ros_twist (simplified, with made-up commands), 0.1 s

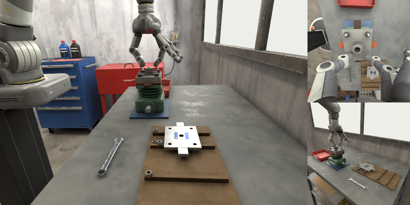R 564 28 217, 0 -1 -100, 99 -12 0, 33, tips 0 -29 176, 30 124 157, 0 27 178, -30 119 162. Camera 608 -696 308, -4 94 -35, 100 3 -5

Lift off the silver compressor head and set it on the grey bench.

twist: {linear: {x: -0.003, y: 0.049, z: -0.009}, angular: {x: 0.01, y: 0.00, z: 0.19}}
gripper: {position: 0.033}
thumb: {thumb_x: 0.000, thumb_y: 0.000, thumb_z: 0.000}
index: {index_x: 0.000, index_y: 0.000, index_z: 0.000}
middle: {middle_x: 0.000, middle_y: 0.000, middle_z: 0.000}
ring: {ring_x: 0.000, ring_y: 0.000, ring_z: 0.000}
